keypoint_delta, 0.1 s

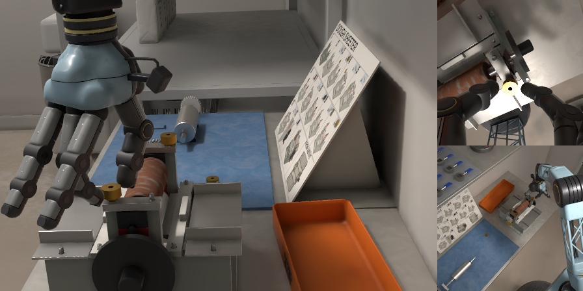R -147 306 716, 1 100 0, -56 1 -83, 32, tips 0 -29 176, 30 124 158, 0 27 178, -30 122 159. Camera 503, -1 35 94, 100 4 0

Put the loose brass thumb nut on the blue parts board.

R500501500511500482489500518t500499500i500501500m500500500r500503497
